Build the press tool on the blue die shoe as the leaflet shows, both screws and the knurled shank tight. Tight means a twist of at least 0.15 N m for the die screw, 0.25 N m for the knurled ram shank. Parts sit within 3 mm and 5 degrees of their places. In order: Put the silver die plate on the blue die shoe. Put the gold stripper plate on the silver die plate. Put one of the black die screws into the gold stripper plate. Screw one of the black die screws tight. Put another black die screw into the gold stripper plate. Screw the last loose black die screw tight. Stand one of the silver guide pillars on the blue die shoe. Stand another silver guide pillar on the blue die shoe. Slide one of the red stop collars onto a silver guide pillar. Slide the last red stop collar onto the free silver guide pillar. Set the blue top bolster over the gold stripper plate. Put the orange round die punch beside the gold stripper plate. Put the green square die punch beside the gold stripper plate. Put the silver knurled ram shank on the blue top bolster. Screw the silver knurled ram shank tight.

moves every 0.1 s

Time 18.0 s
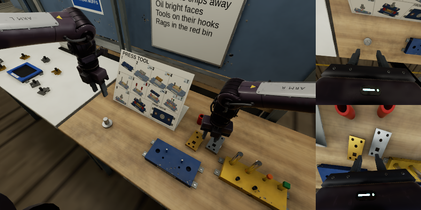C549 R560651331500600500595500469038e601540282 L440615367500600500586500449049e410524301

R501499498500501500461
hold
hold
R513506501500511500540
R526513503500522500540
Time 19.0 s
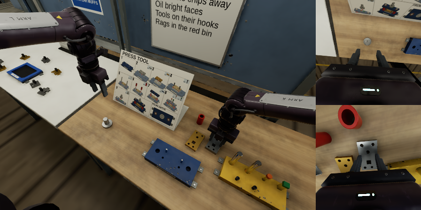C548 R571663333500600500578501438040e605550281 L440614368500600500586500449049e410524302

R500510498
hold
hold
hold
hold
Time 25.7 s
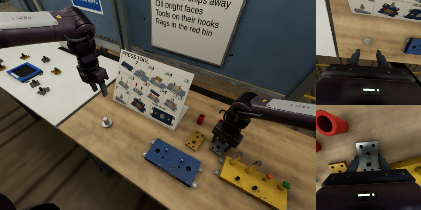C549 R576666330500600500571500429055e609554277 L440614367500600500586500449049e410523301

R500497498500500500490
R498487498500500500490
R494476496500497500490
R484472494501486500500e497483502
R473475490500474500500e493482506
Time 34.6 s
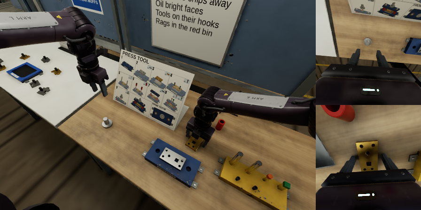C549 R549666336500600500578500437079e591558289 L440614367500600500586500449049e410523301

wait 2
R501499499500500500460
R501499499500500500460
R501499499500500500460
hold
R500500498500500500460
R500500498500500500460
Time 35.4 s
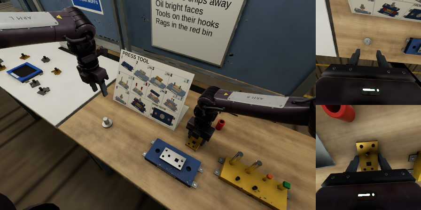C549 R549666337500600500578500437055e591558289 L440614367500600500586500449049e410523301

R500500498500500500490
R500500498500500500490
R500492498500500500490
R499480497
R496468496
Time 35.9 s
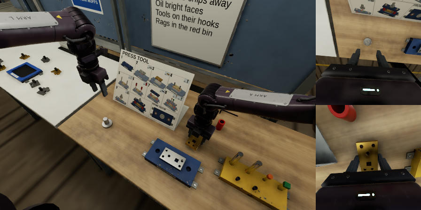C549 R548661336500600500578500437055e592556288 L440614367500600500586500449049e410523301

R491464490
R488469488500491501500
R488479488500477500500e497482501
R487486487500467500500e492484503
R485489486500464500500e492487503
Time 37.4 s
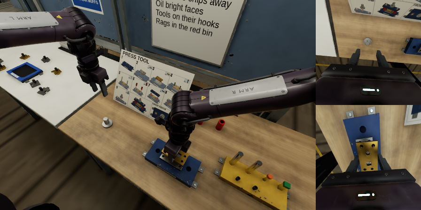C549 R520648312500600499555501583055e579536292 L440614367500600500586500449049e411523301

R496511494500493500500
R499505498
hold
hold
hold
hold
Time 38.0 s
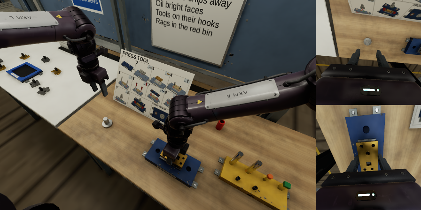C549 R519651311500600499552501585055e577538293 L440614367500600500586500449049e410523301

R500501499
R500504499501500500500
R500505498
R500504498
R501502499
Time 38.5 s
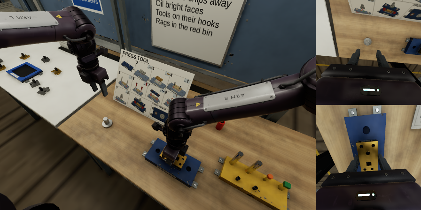C549 R518653311500600500553500585055e577540294 L440614367500600500586500449049e410523301

hold
hold
hold
R501501498
R501503498
hold
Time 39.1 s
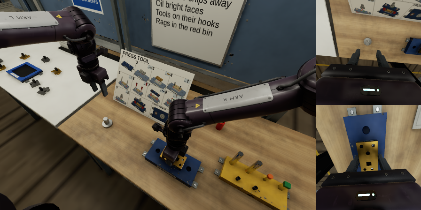C549 R518655311500600500553500585055e577541294 L440614367500600500586500449049e410523301

R501500498
hold
hold
R501502498500499500514
hold
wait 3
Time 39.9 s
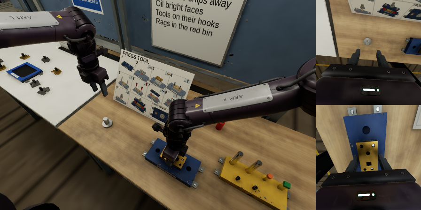C548 R519655311500600500552500585065e577541294 L440614368500600500586500449049e411523301

R501500499500500500500
hold
hold
hold
hold
R504488498
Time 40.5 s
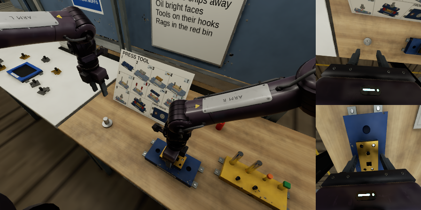C549 R519655311500600500552500585069e576541294 L440614367500600500586500449049e410523301

R509477497500502500460
R520478492500514500460
R533486488500526500460
R542492486500531500500
R546495484500533500470e541499479
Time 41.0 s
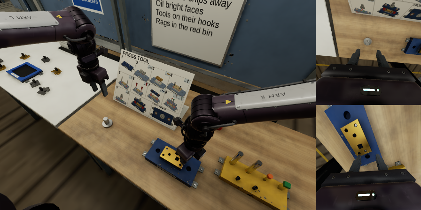C549 R534646306500600500581500559036e592537288 L441614368500600500586500449049e410523301

R547497484500533500500e541499475
R547497484500533500500e541501471
R546497483499533500500e539503468
R546497484500533500500e539510463
R546498484500532500500e538515458
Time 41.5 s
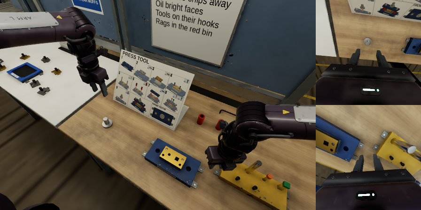C548 R559645298499600500600501499028e615539270 L440614368500600500586500449049e410523301

R547498483500532500500
R546498484499532500500
R542500486499531499500
R529508490500521499500
R516514494500511499500e506515488
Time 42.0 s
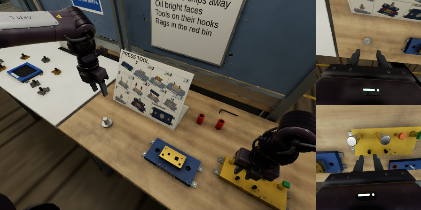C548 R580647291500600500587501450028e629544247 L440614368500600500586500449049e410523302

R507511497
hold
hold
hold
hold
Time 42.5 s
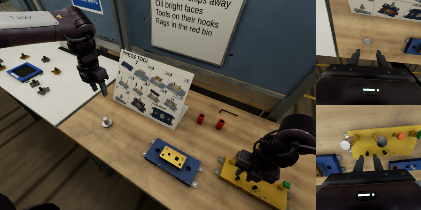C548 R581648291500600500586500448028e630547245 L440614368500600500586500449049e410523302

hold
R499500499
hold
R499499499
hold
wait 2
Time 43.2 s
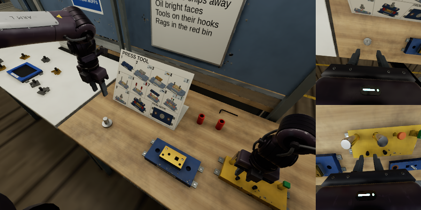C548 R581648291500600500586500449028e629547246 L440614368500600500586500449049e410523302

R499508499
R499516499500501500500
R499519500
R499516500e499512505
R499509499
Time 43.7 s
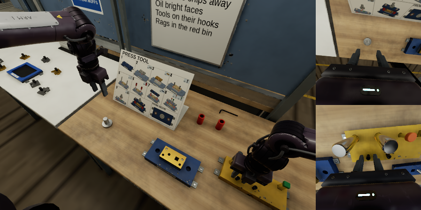C548 R580657291500600499585500448028e629551248 L440614368500600500586500449049e410524301

L500499498
hold
hold
R499500499500500500472
hold
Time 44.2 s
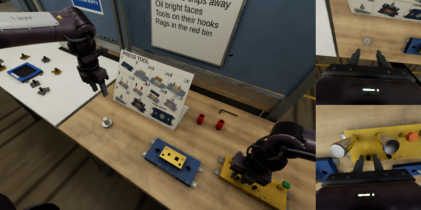C548 R580657291500600500585500448028e629552248 L440614368500600500586500449049e410524302

R500499499
hold
hold
hold
R500497499
R500486499
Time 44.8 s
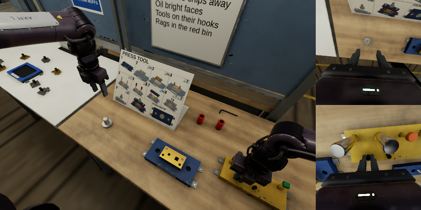C548 R580657291500600500585500448011e629552248 L440614368500600500586500449049e410524302

R499474499
R497466500
R493464501500498500500
R487473503500486500500
R481485505500473500500
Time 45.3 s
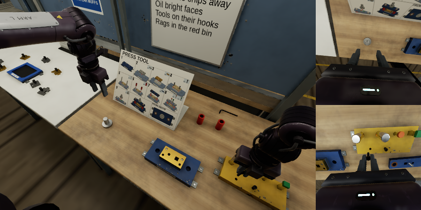C548 R577641292500600500590500456011e629547247 L440614368500600500586500449049e410524302

R476493507500467500500e488491527
R472497507500466500500
R470498508500465500500
R470499508500465500500
R471499507500465500500
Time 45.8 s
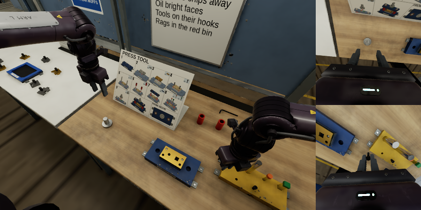C548 R564639296500600500599500513011e621543262 L440614368500600500586500449049e410523301

R471498507500465501500e478493528
R470498508500465501500
R470498508501465500500
R471499508501465500500
R471498508500465501500
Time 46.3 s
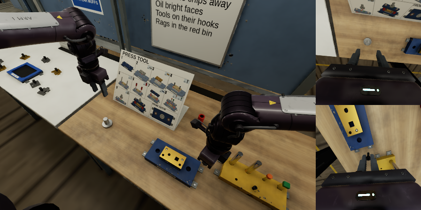C548 R546639301500600500564500577011e609541276 L440614368500600500586500449049e410524302

R471498508500465501500
R471498507501465500500e472492519
R471498507501465500500
R471498508500465500500
R471498508500465500500
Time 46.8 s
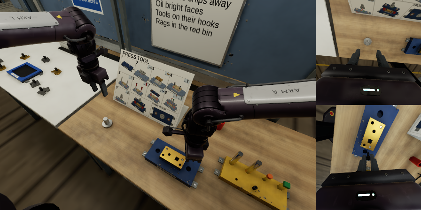C548 R529638306500600500502500600011e594537287 L440614368500600500586500449049e410523301

R472499507500465500500
R472499508501465500500
R472498508501465500500
R473499507500465500500
R475502506500466500500
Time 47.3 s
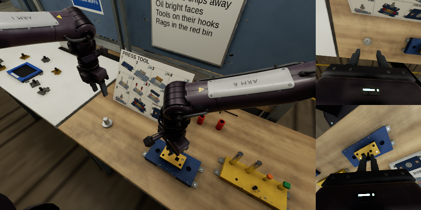C549 R514637311500600500439500579011e577534292 L440614367500600500586500449049e410523301

R482509504500477501500
R490514502500488501500
R496510501
R500503499501499500500
hold
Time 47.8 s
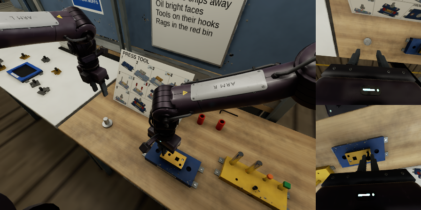C549 R508642313500600500422500562011e570536294 L441614367500600500586500449049e411523301

hold
hold
hold
hold
R502499499
hold
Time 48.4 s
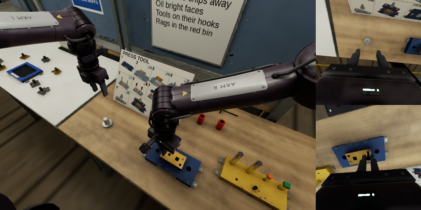C549 R508642313500600501422500562011e570536294 L441614367500600500586500449049e411523301

hold
hold
R501502499
R501505499
R501506499
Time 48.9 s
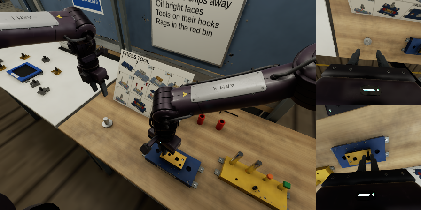C549 R508644313500600500422500562011e570536294 L441614367500600500586500449049e411523301

R501505499
R501503499
hold
hold
hold
R501508498
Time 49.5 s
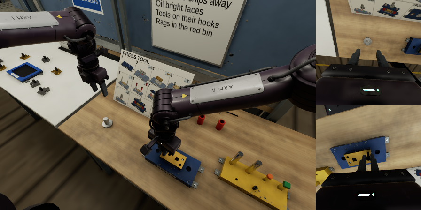C549 R508645313500600501422499562011e570537295 L441614367500600500586500449049e411523301

R501516498
R501517499
R501512500500500500500
R500506499
hold
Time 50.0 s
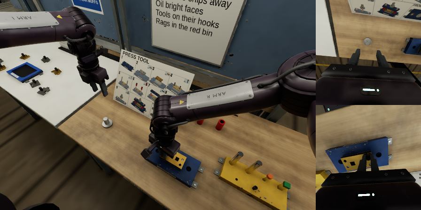C549 R508652313500600500422500562011e568542296 L441614367500600500586500449049e410523301

hold
hold
R500500498500524500500
R500500498500549500500
R500500498500558501500
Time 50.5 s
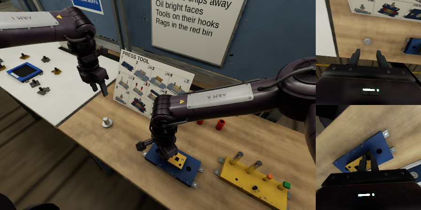C549 R508652313501600500459500591011e570545296 L440614367500600500586500449049e410523301

R500500498500559501500e508517500
R500500498500558501500
R500500498500558501500
R500500498500559500500
R500500498500559500500e503515499
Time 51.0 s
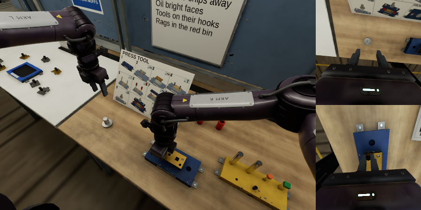C549 R508652313501600500563500578011e573554295 L440614367500600500586500449049e410523301

R500500498500559501500e500506500
R500500498500559501500e500498500
R500500498500559500500e499501500
R500500498500558500500e499503500
R500500498500558501500e500504500
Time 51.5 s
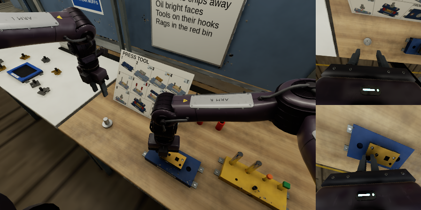C549 R508652313500600500598500478011e574556295 L440615367500600500586500449049e410524301

R500500498500558500500e499498500
R500500498500558500500e499500500
R500500498500558500500e499500500
R500500498500558500500e499503500
R500500498500558500500e500503500
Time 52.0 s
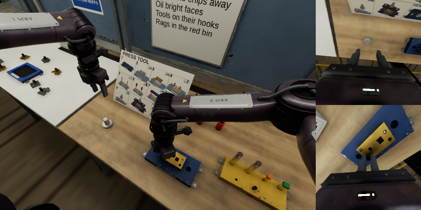C549 R508652313501600500524500403011e574556295 L440615367500600500586500449049e410523301

R500500498500558501500e501501500
R500500498500558501500e500501500
R500500498500559500500e499501500
R500500498500559500500e499503500
R500500498500558500500e499502500
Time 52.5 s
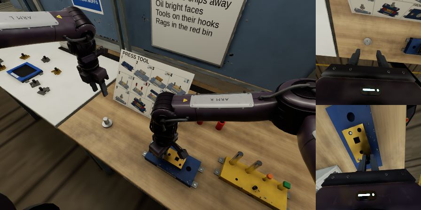C549 R508652313500600500431500427011e574556295 L440614367500600500586500449049e410523301

R500500498500554500510e499500500
R500500498500533500509
R500500498500511500500
hold
hold
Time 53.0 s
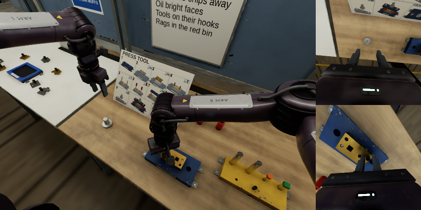C549 R508653313500600500404500471020e574557295 L440614367500600500586500449049e410524301

hold
R502498500500496500500
R502495500500476501500
R501492499500454501500e497482501
R501494498501444500500e492480501
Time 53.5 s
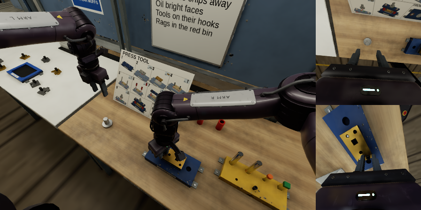C549 R508650313500600500428500431020e574552295 L440614367500600500586500449049e410523301

R500497499501443500500e492482501
R500499499500443500500
R501499499500443500500
R502500498500443500500e489484500
R501499499500443500500
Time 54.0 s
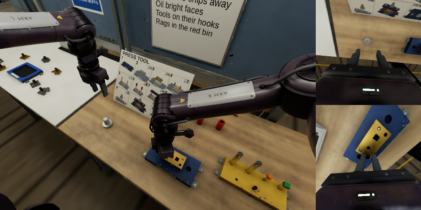C549 R508651313500600500528500404020e570543296 L441615367500600500586500449049e410524301

R501499499500443500500
R501500499500443500500e488483498
R501499499500443500500
R500499498500443501500e486481496
R501499498500443501500
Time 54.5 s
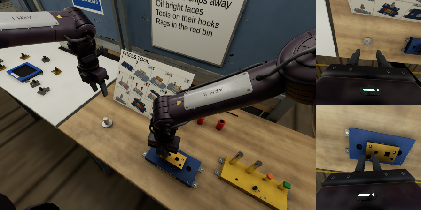C549 R508650313500600499598500481020e563532294 L441614367500600500586500449049e411523301

R501499499501443500500e491491498
R501499499501443500500e498500500
R501500499500443500500e500503501
R501500499500443500500e498500500
R500499499500443500500e498500500
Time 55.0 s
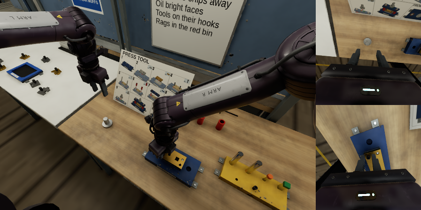C549 R508650313500600500571500571020e561530293 L441614367500600500586500449049e411523301

R500499498500443500500e501503501
R501499499500443500500e500502501
R501500499500443500500e498500500
R501500499500443500500e499501500
R501499498500443500500e499501500
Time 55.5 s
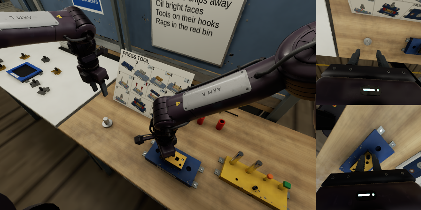C549 R508650313500600500460500592020e561529293 L441614367500600500586500449049e411523301

R501499499500447500479e498500500
R501499499500467500500
R501499499500488500500
hold
hold
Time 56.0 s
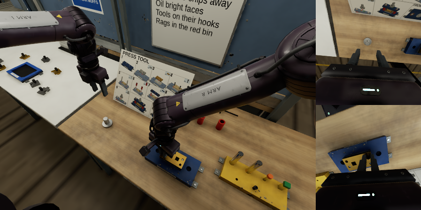C549 R508650313500600500427500568011e560529293 L441614367500600500586500449049e411523301

hold
hold
hold
R500499499500525500500
R500500499500549500500
R500500499500557501500
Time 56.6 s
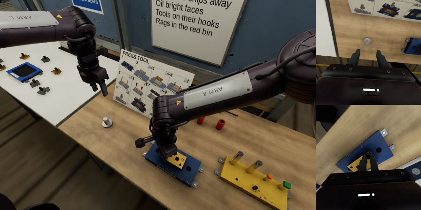C549 R508650313500600500466501594010e563532294 L441614368500600500586500449049e411523301

R501500499500557501500
R501500499500557500500
R501500499500557500500
R501500498500557500500
R501500498500557500500
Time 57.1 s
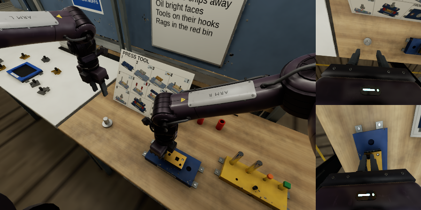C549 R508650313500600500567500574010e570543295 L441614367500600500586500449049e411523301

R501500498500557500500e507515501
R500500498500557500500
R500500498500557500500
R500500498500558500500
R500500498500557500500e502515500
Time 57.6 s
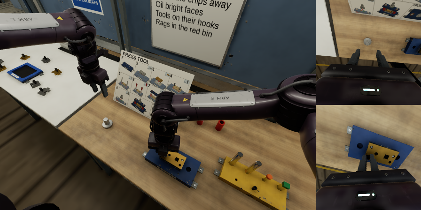C549 R508651313500600500599500485010e574553295 L440615367500600500586500449049e410524301

R500500498500557500500e499504501
R500500498500557500500e499502500
R500500498500557500500e499501500
R500500498500557500500e497499501
R500500498500557500500e497500501
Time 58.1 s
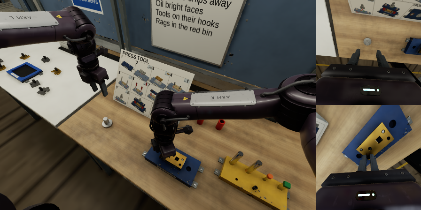C549 R508650313501600500521500402010e574553295 L440614367500600500586500449049e410523301

R499500498500557501500e500502500
R499500498500557501500e500502500
R499500499500557501500e498499501
R499500499500557500500e499503500
R500500499500557500500e500508500
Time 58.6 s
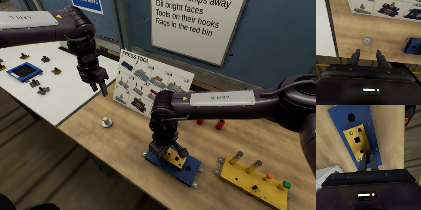C548 R508650313501600500431500428010e574553296 L440614368500600500586500449049e410523301

R500500499500553501510e501503500
R500500499501533501500
R500500499501512500500
hold
hold
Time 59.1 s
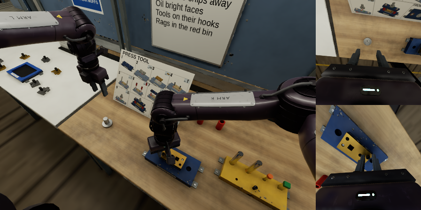C549 R508650313500600500404500472020e574555295 L440614368500600500586500449049e411523301

hold
R501499499500496501500
R501498499500476501500e498491501
R501499499500454500500
R501499498500444500500
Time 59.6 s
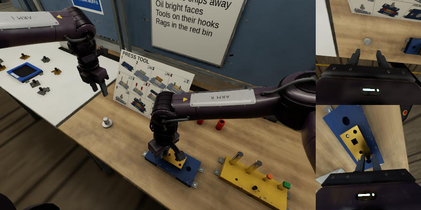C549 R508651313500600500421500439020e573552296 L441614367500600500586500449049e410523301

R500499498500443500500e491482501
R500499499500443500500
R501499499500442500500
R501500499500443500500e490482499
R501499499501443501500
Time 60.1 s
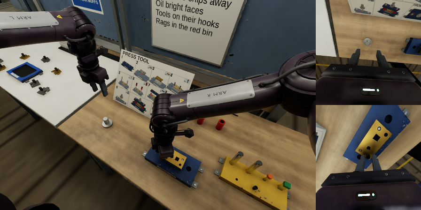C549 R508650313500600500528500404020e569541296 L441614367500600500586500449049e411523301

R501499499500443500500
R500499498500443500500e486481498
R500499499500443500500
R501499499500443500500
R501499499500443500500
